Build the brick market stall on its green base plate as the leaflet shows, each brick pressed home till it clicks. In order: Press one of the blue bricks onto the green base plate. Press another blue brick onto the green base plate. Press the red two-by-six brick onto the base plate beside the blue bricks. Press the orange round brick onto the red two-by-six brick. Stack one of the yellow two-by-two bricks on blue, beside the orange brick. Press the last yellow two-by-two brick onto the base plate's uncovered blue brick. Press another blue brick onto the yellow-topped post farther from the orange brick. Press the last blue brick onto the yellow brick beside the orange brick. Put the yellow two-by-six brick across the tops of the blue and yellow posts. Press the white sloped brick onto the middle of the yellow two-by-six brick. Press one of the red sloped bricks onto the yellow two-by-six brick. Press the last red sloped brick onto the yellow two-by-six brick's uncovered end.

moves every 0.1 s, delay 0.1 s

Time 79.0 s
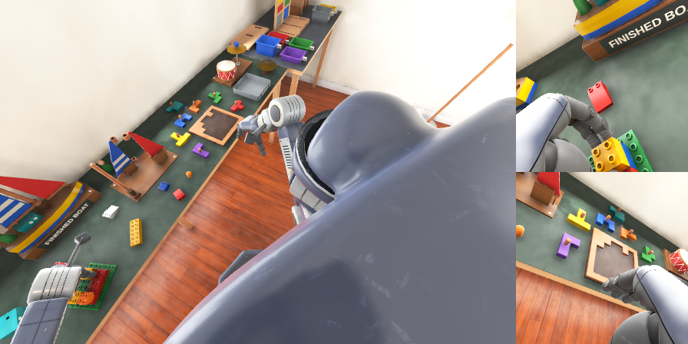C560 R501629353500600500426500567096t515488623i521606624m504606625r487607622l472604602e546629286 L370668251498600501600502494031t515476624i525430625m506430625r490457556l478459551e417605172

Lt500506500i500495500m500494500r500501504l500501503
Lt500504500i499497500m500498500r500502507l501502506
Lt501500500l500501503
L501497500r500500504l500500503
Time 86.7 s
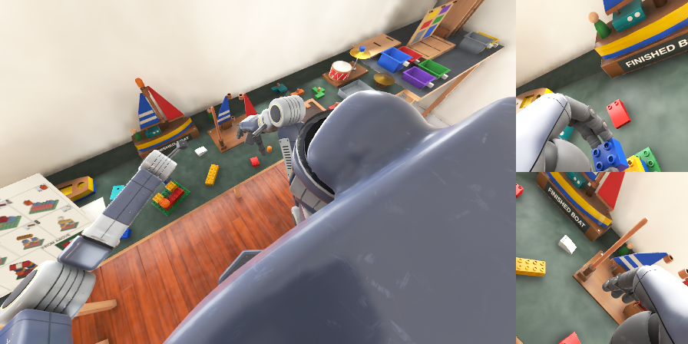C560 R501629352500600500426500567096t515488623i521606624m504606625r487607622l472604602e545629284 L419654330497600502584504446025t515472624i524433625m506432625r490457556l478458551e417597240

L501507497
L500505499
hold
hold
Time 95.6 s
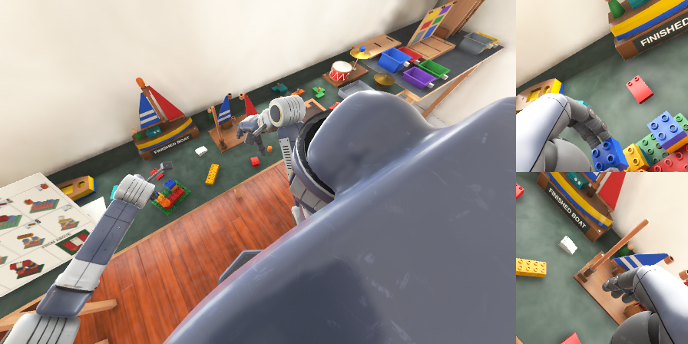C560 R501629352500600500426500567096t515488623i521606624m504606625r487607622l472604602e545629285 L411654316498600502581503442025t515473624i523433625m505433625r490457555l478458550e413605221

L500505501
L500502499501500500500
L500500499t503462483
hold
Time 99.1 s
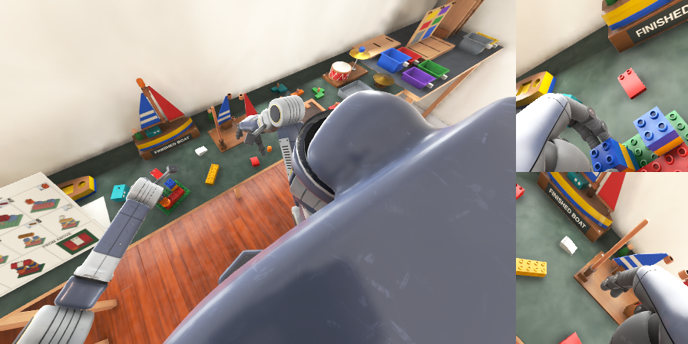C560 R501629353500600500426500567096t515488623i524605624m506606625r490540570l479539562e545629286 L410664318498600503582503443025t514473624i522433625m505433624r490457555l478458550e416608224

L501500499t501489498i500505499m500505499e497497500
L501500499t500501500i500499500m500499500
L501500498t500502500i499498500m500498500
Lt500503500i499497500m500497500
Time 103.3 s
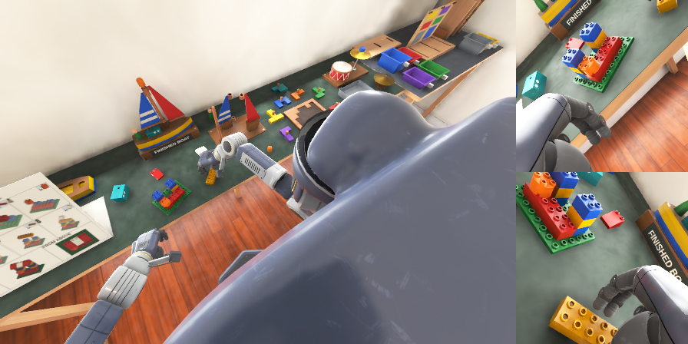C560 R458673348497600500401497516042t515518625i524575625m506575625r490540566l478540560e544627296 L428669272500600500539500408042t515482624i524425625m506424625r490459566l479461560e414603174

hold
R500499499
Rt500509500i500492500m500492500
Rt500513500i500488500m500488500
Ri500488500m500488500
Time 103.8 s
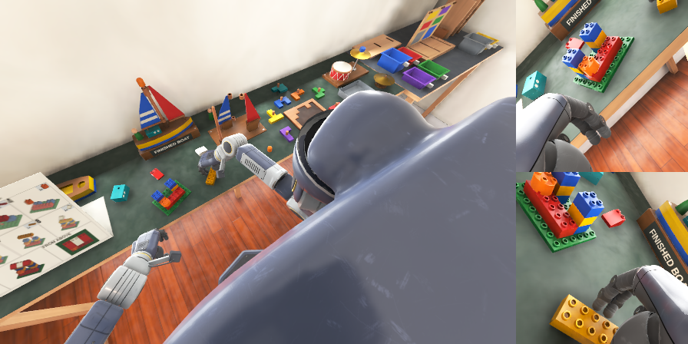C560 R458674348497600500401497517035t515522625i524571626m506572625r490540566l478540560e544627296 L428669272500600500539500408042t515482624i524425625m506424625r490459566l479461560e414603174

Rt501509498i499496499m500497499r500500499l500500499
Rt503525491i498490496m500491495r500500497l500500498
Rt505539483i498484494m499485492l501500497
R501495500t505539482i498481493m499482492r500500497
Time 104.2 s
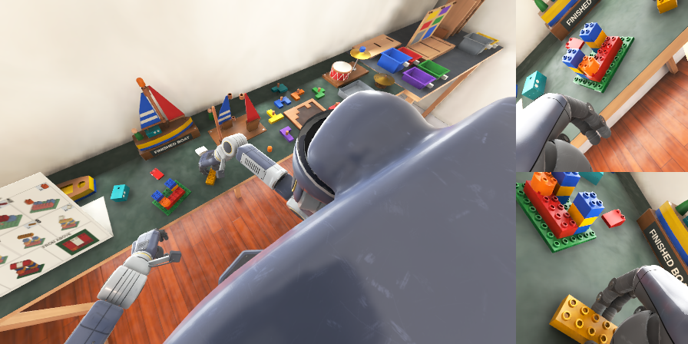C560 R458674348497600500401497516027t515526625i523568626m506568625r490540565l478540559e544627296 L428669272500600500539500408042t515482624i524425625m506424625r490459566l479461560e414603174

R501487499t504539482i497478492m499480491r500500497l501501498
R497480496m499479491r500500497l501500498e502498507
R489477492r500500497l500500498
R481476486500502500500r500500497l500500498
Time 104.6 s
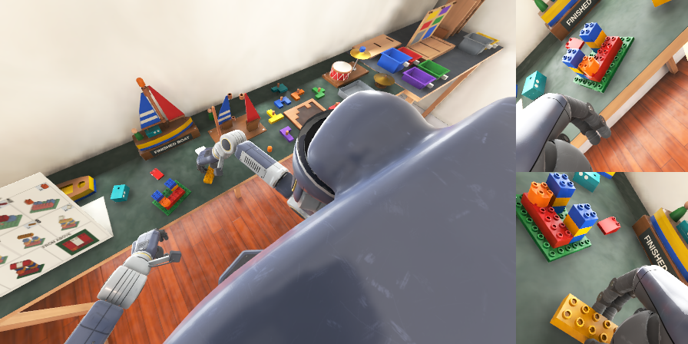C560 R457668347497600500401497517025t515528624i523568625m506568625r490540561l479540555e544627297 L428669272500600500539500408042t515482624i524425625m506424625r490459566l479461560e413602174

R472476478500506500500
R467477475500511500500r500501497l500501498
R465477475500513500500
R465478476500514500500
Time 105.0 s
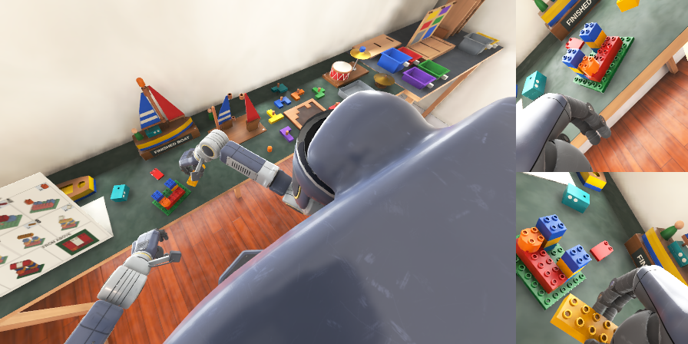C560 R444658338498600501404497528025t515528624i522568625m506568625r490540558l479541553e541626302 L428669272500600500539500408042t515482624i524425625m506424625r490459566l479461560e414603174

R463480477500516501500r499501499l500501498
R463484479500515501500 L501499500
R464487481500513500500
R467491484500510500500r500502499e466485518
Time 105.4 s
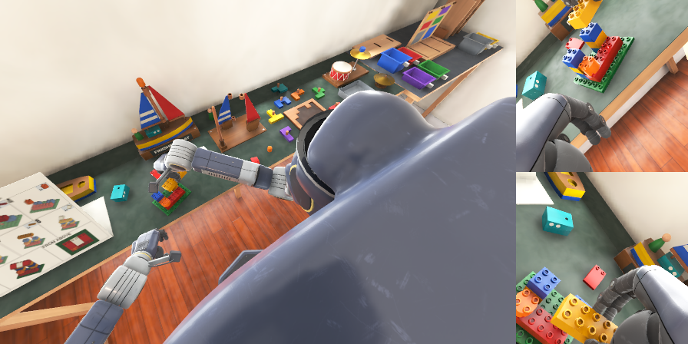C560 R427650328498600502412497548025t515528624i522568625m506568625r490541557l478542551e529623310 L428669272500600500539500408042t515482624i524425625m506424625r490459566l479461560e414603174

R472496488500507501500
R480503493500505501500
R490509496
R497509499
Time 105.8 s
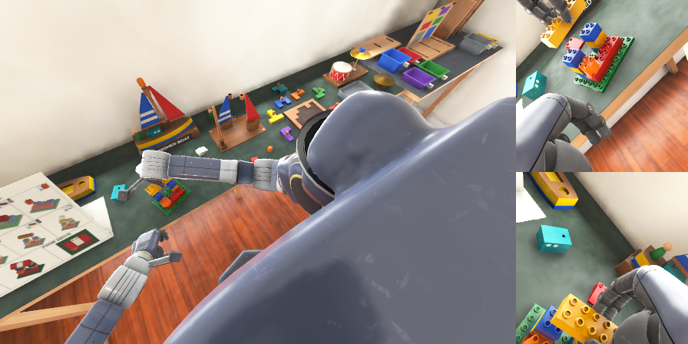C560 R416650324498600502418497557025t515528624i522568625m506568625r490543556l478542551e517618315 L428669272500600500539500408042t515482624i524425625m506424625r490459566l479461560e414603174

hold
hold
hold
R501502499499499501500
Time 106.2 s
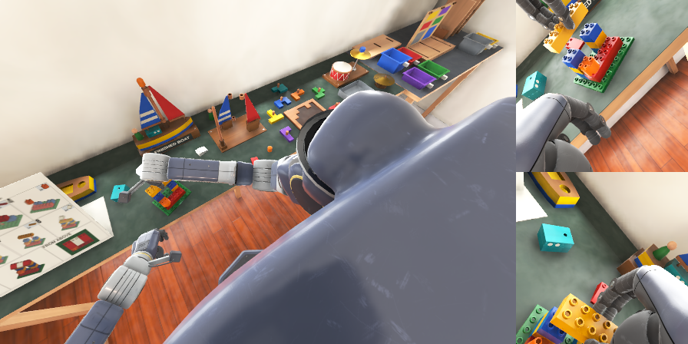C560 R416651324497600502418497557025t515528624i522568625m506568625r490543556l478542551e516618314 L428669272500600500539500408042t515482624i524425625m506424625r490459566l479461560e414603174

R501504499498497501500t503539482
R502508500
R502510500
R501509500
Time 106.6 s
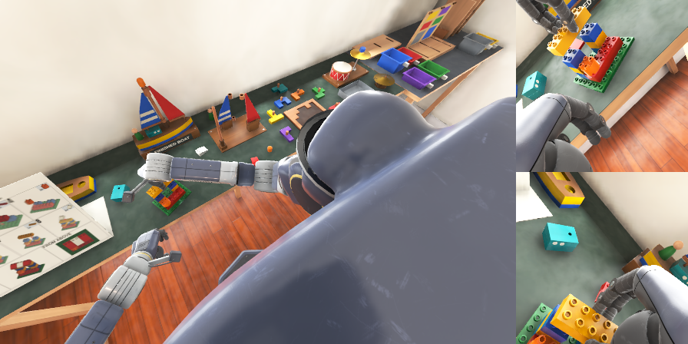C560 R416654323497600500416497554025t514528624i522568625m506568625r490543556l478542551e517618314 L428669272500600500539500408042t515482624i524425625m506424625r490459566l479461560e414603174

R500506500
R501505499
R501504499
R501502500
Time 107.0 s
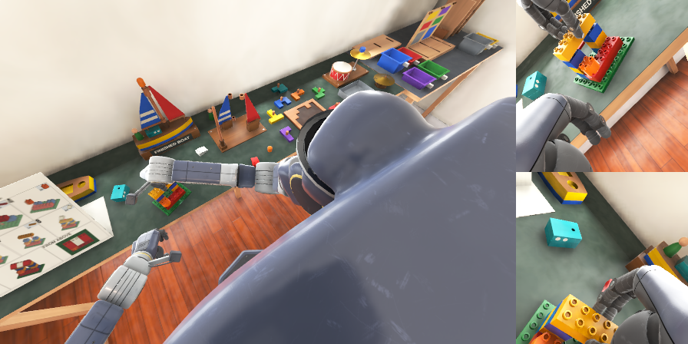C560 R416657323497600500416497554025t514528624i522568625m506568625r490543556l478542551e518619313 L428669272500600500539500408042t515482624i524425625m506424625r490459566l479461560e414603174

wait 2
R501500500
R501498500
R501498500500501500500
hold
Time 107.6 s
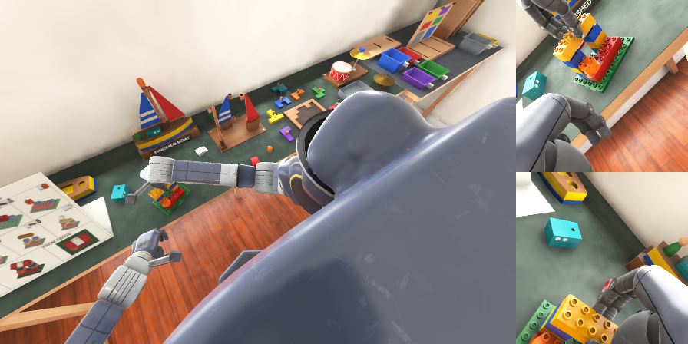C560 R416657324497600500416497554025t514528624i522568625m506568625r490543556l478542551e518619313 L428669272500600500539500408042t515482624i524425625m506424625r490459566l479461560e414603174

R501501500500501500500
R501504500
R501508500
R501512500
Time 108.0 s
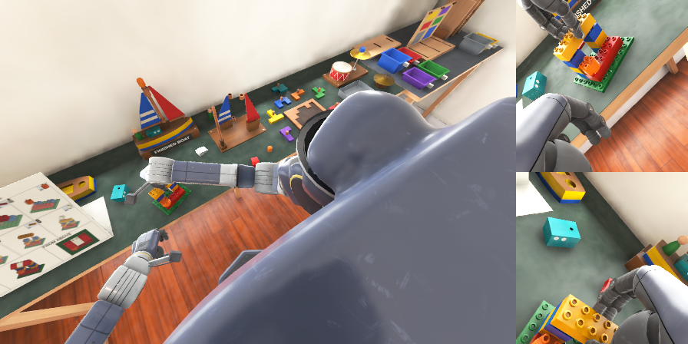C560 R416657324496600500417497556025t514528624i522568625m506568625r490543556l478542551e518619312 L428669272500600500539500408042t515482624i524425625m506424625r490459566l479461560e414603174

R501513500
Rt506540481i499479493m499481492
hold
hold
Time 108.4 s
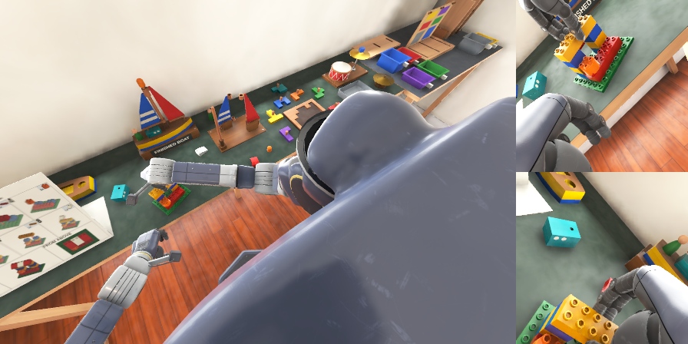C560 R415659324496600500417496556025t514527624i523567625m506567624r490543556l478542551e517619313 L428669272500600500539500408042t515482624i524425625m506424625r490459566l479461560e413603174

R502504499
R502500499t504532488i498485496m500486495
R501500499t501511498i499494499m500495499
Rt500499500i500501500m500500499
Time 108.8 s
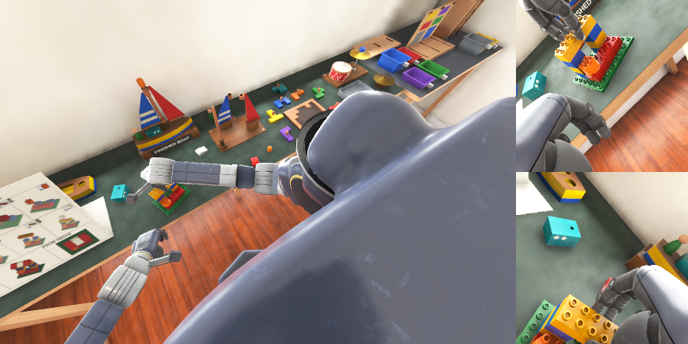C560 R415658324496600500417497556025t515527624i524567625m505567624r490543556l478542551e517619312 L428669272500600500539500408042t515482624i524425625m506424625r490459566l479461560e413603174

R502500499t500498500i500502500m500502500
Rt500497500i500503500m500503500
Rt500496500i500503500m500504500
Rt500492500i500508500m500508500r500498504l500498504
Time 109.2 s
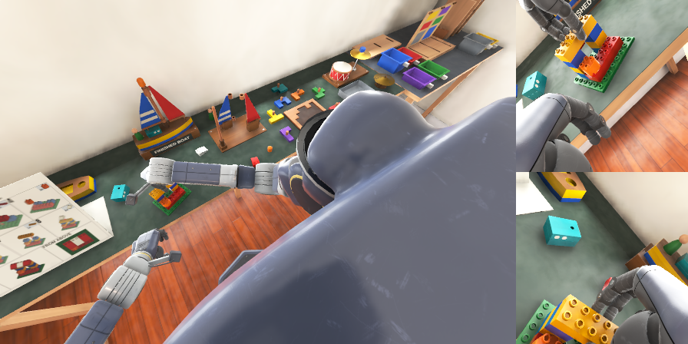C560 R416658324497600500417497556031t514524624i524570625m505570625r490543556l478542551e518619312 L428669272500600500539500408042t515482624i524425625m506424625r490459566l479461560e414603174

Rt500494500i500506500m501506500r500499503l500499503
Rt501497500i500503500m501502501r500498507l501498506
Rr500500504
R501498500r500500504l500500503
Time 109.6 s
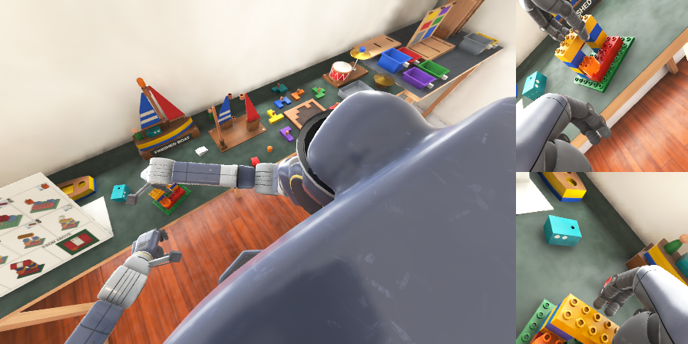C560 R416658324497600500417497556044t514518624i524576625m506576625r490541560l478540554e518619312 L428669272500600500539500408042t515482624i524425625m506424625r490459566l479461560e414603174

R501490500r500500502l500500502
R502482502r500500502l500500502
R507483513e502496510
R513488527r500500502
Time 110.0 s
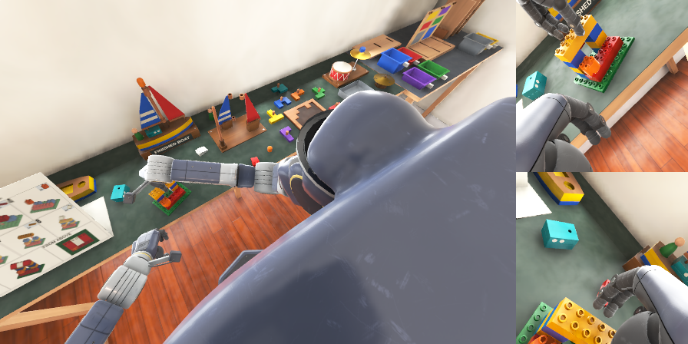C560 R416654324497600500417497556043t515518624i524576625m506575626r490541564l478539558e517619313 L428669272500600500539500408042t515482624i524425625m506424625r490459566l479461560e414603174

R518495539r500499501
R520502545r500499501
R521507547
R521509547500501500500
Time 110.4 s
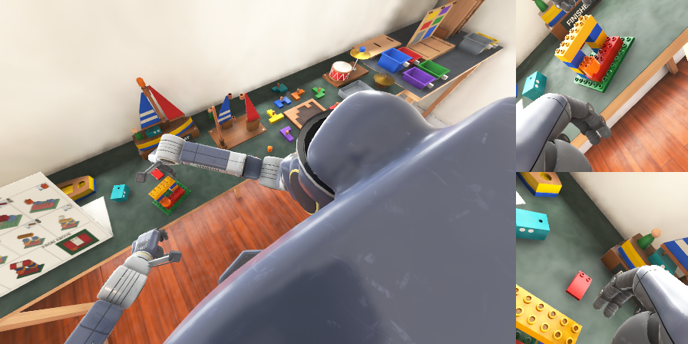C560 R422652340497600500417497556043t515518624i524576625m506575626r490541566l478539559e523618316 L428668272500600500539500408042t515482624i524425625m506424625r490459566l479461560e414602174

R521510547501505500500e510496508
R521510546501509500500e507495508
R520509544501511500500e504495507
R519509541501510499500
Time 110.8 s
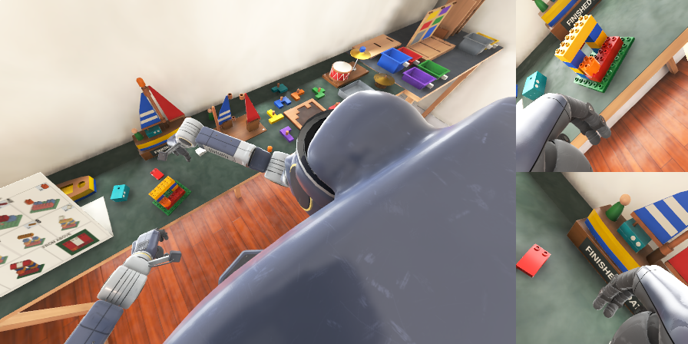C560 R431657361497600501421497561043t515518624i524576625m506575626r490540566l478539559e527617319 L428669272500600500539500408042t515482624i524425625m506424625r490459566l479461560e414603173

R517508535501506499500
R513507528
R508510516
R503513505
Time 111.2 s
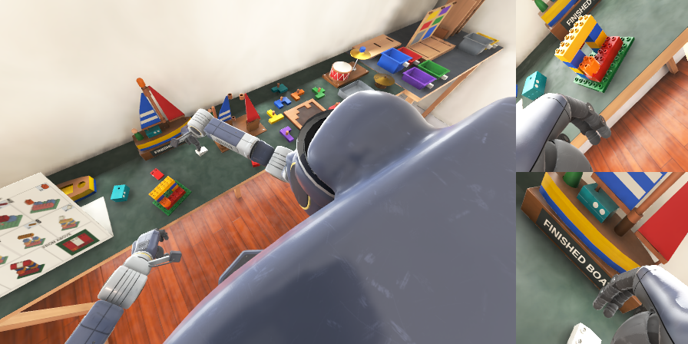C560 R438661377498600502427498569043t515518624i524576625m506575626r490540566l478539559e528615322 L428669272500600500539500408042t515482624i524425625m506424625r490459566l479461560e414603173

R501509499
hold
hold
R499507499
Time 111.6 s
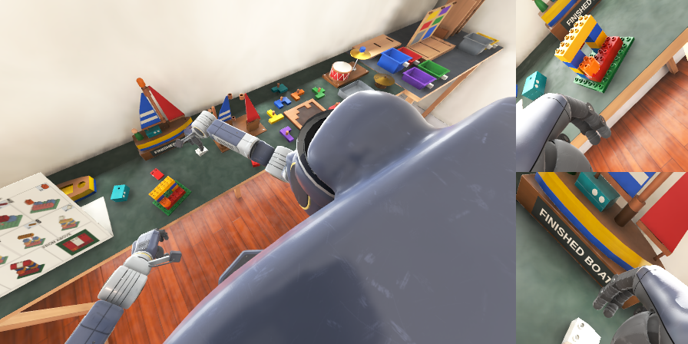C560 R439665378498600502427497569043t515518624i524576625m506575626r490540566l478539559e528615322 L428669272500600500539500408042t515482624i524425625m506424625r490459566l479461560e414603173

R499515499
R500519499
R500517499
R500513499
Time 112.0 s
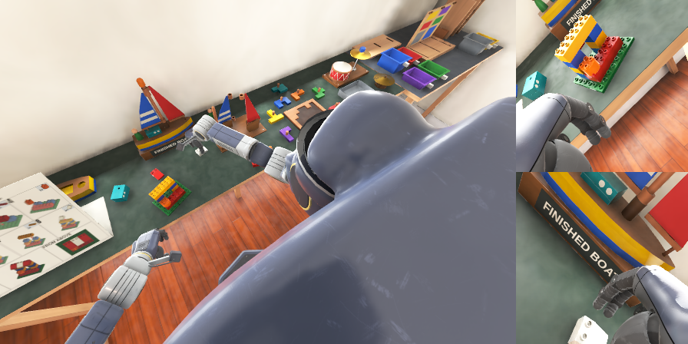C560 R438670378498600502427497569043t515518624i524576625m506575626r490540566l478539559e527616321 L428669272500600500539500408042t515482624i524425625m506424625r490459566l479461560e414603173

R500507499t500504500i500496500m500495500
R501503499t500512500i500488500m500488500
Rt500512500i500488500m500488500
Rt500510500i500495500m500494500
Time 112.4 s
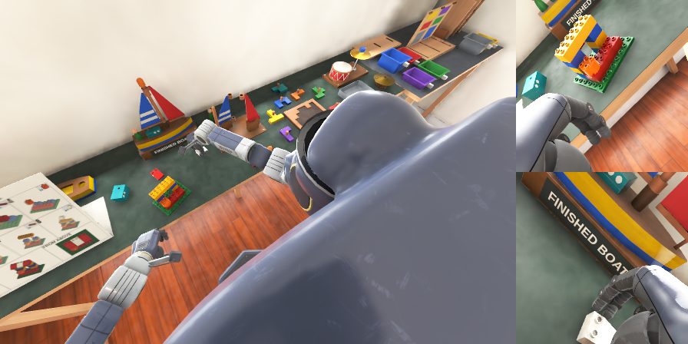C560 R438674378498600502427497569039t515519624i524574625m506573626r490540566l478539559e526616320 L428669272500600500539500408042t515482624i524425625m506424625r490459566l479461560e414603173

Rt500507498i499497499m500496498
Rt502523492i498490496m500489494r500500498l501500498
Rt504537485i498482494m499481491r500500497
Rt504540482i498480493m499480491l501500497
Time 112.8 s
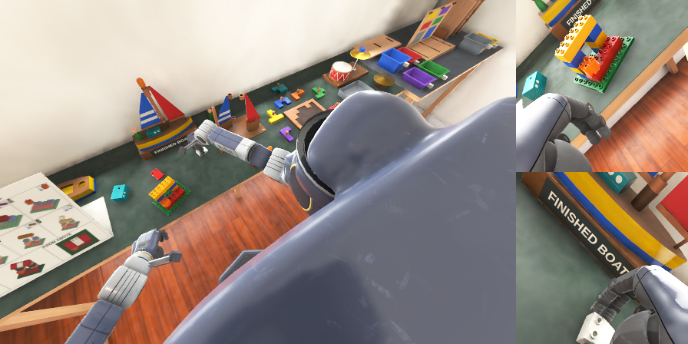C560 R438674378498600502427497569027t515525625i523567625m506567626r490540566l479539559e526616321 L428669272500600500539500408042t515482624i524425625m506424625r490459566l479461560e414603173

R500498499t504540482i498479493m499479491r500500497
R500490499i497479493r500500497l500500498
R500482498500501500500l500500498
R498476492500506500500r500500497l500501498
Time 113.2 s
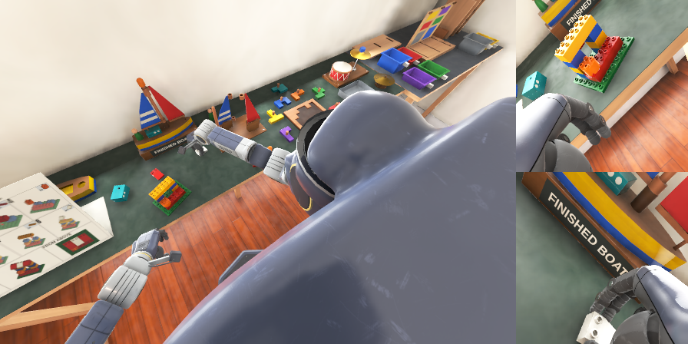C560 R438673378498600502427497569025t515526624i525566625m507567625r490540562l479539556e527616321 L428669272500600500539500408042t515482624i524425625m506424625r490459566l479461560e414603173

R494472484500511500500t504537483i497480493l500501498e497502498
R490470475500518500500t504536484i497481493m498480491r500501497l500501498e491502496
R488471469500524500500t504535485l500501498e483501494
R488476467500526500500t504535486i498482494m498481492r500501498l500501498
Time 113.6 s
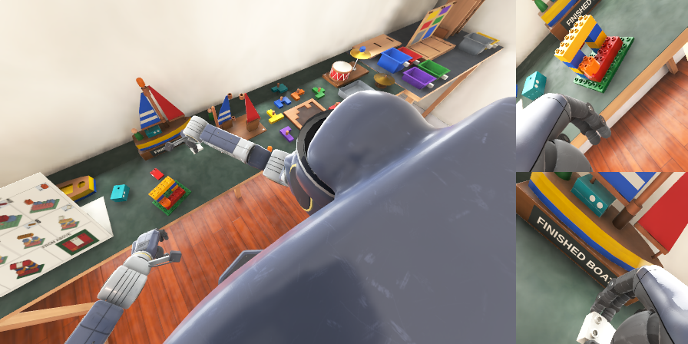C560 R435661372498600502440497580025t515526624i524567625m507567626r490540559l479540553e525617319 L428669272500600500539500408042t515482624i524425625m506424625r490459566l479461560e414603173

R488480468500527499500t504534486i498482494
R488482469500527499500r499501499
R488484469500527500500
R488487469500527500500
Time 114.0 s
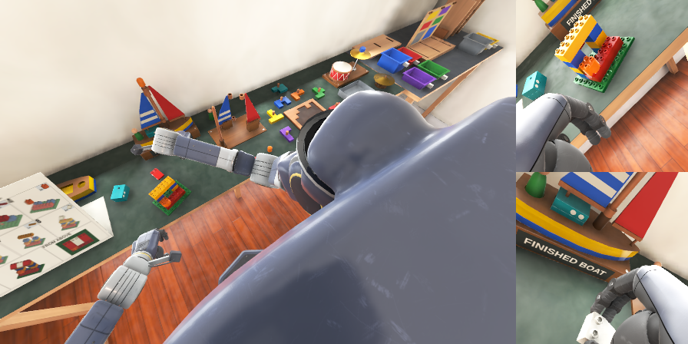C560 R430651358499600503476497597025t515526624i524567625m506566626r490541557l478541551e514616317 L428669272500600500539500408042t515482624i524425625m506424625r490459566l479461560e414603174

R488488469500527499500r500501499
R487489467499527499500
R486490465499527500500
R485492464500525500500
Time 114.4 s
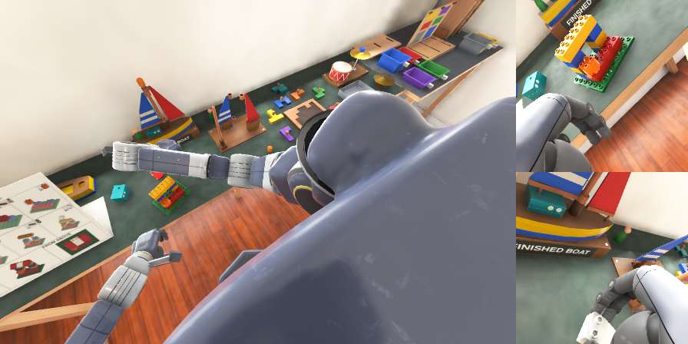C560 R425646344500600503518497598025t516526624i524567625m506566626r490542556l478541551e497610312 L428669272500600500539500408042t515482624i524425625m506424625r490459566l479461560e414603174

R484494465500523500500
R485496468500518500500
R488500474500513500500
R493506484500508500500
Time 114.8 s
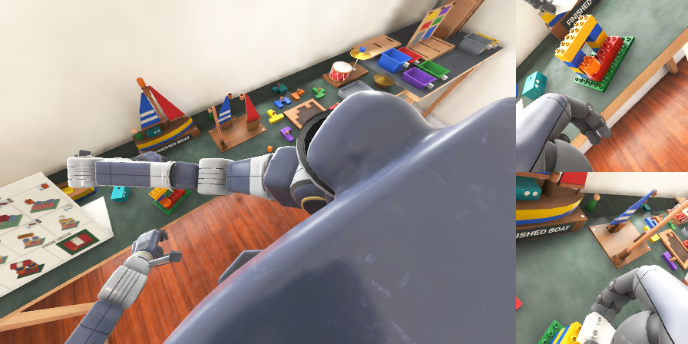C560 R418644329501600503550497587025t516526624i524567625m506566626r490542556l478541551e482601303 L428669272500600500539500408042t515482624i524425625m506424625r490459566l479461560e414603174

R497509494
R500507499
hold
hold
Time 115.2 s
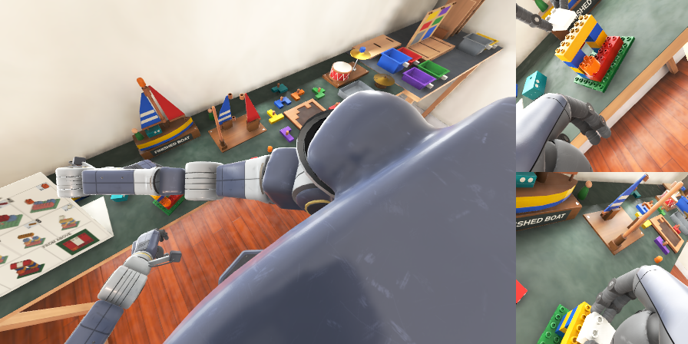C560 R415647324502600503556496583025t516526624i524567625m506566626r490542556l478541551e477598299 L428669272500600500539500408042t515482624i524425625m506424625r490459566l479461560e414603174

hold
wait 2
R502499501
hold
hold
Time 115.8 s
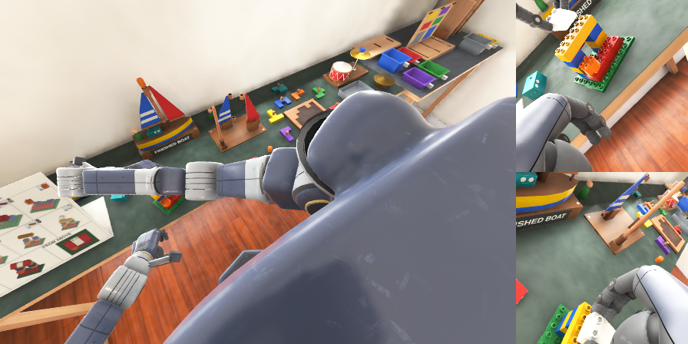C560 R415647324502600503556497583025t516526624i524567625m506566626r490542556l478541551e477598299 L428669272500600500539500408042t515482624i524425625m506424625r490459566l479461560e414603174

hold
R501501500500500501500
R500503501499499502500
R501507501
R502510500
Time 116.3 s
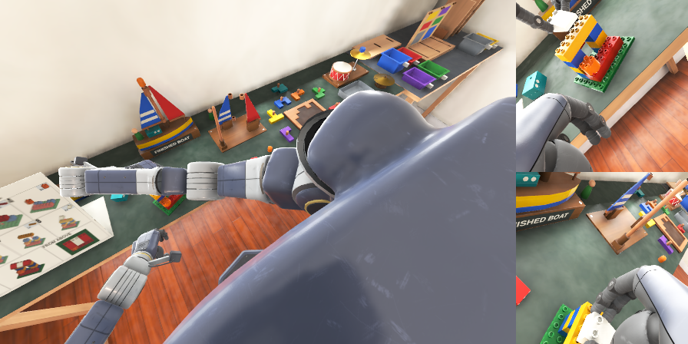C560 R415648325500600502555498583025t516526624i524567625m506566626r490542556l478541551e478598299 L428669272500600500539500408042t515482624i524425625m506424625r490459566l479461560e414603174

R502509499
R501506500
R501505500
R501504500
